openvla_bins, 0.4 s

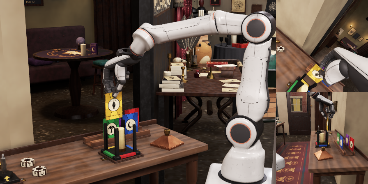R -95 8 1817, -8 96 28, -67 -26 69, 0, tips 24 64 172, 30 83 175, 4 79 172, -14 57 93, -31 56 84. Camera 664, -1 -97 -22

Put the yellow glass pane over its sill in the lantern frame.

128 137 130 127 124 129 0 128 128 128 128 128 128 128 128 128 128 128 128 128 128 128
